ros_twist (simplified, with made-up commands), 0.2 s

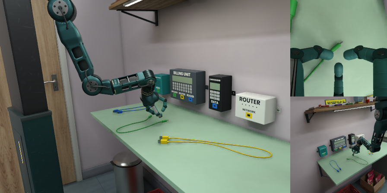R 490 -147 51, 53 -13 -84, 19 -94 27, 24, tips 0 -20 136, 17 10 137, -17 10 136. Base. Camera -340 -998 420, 63 74 -22, 75 -66 -6

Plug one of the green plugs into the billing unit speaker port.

twist: {linear: {x: 0.052, y: -0.015, z: -0.096}, angular: {x: 0.00, y: 0.00, z: 0.00}}
gripper: {position: 0.024}
thumb: {thumb_x: 0.000, thumb_y: 0.000, thumb_z: 0.000}
index: {index_x: 0.000, index_y: 0.000, index_z: 0.000}
middle: {middle_x: 0.000, middle_y: 0.000, middle_z: 0.000}
cmd_vel: {linear: {x: 0.000, y: 0.000}, angular: {z: 0.00}}
